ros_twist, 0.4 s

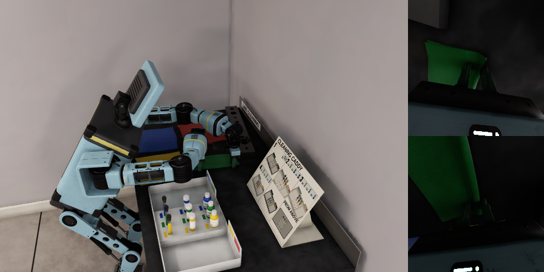R 480 74 13, -1 6 -100, 15 -99 -6, 23. L 662 101 13, -1 5 -100, 16 -99 -5, 24. Base. Camera 510 -1557 1216, 0 85 -53, 100 -1 -2

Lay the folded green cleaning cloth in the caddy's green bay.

right_twist: {linear: {x: 0.000, y: 0.008, z: 0.000}, angular: {x: 0.01, y: 0.00, z: 0.00}}
right_gripper: {position: 0.016}
left_twist: {linear: {x: -0.002, y: 0.010, z: 0.000}, angular: {x: 0.00, y: 0.00, z: -0.01}}
left_gripper: {position: 0.015}
cmd_vel: {linear: {x: 0.000, y: 0.000}, angular: {z: 0.000}}
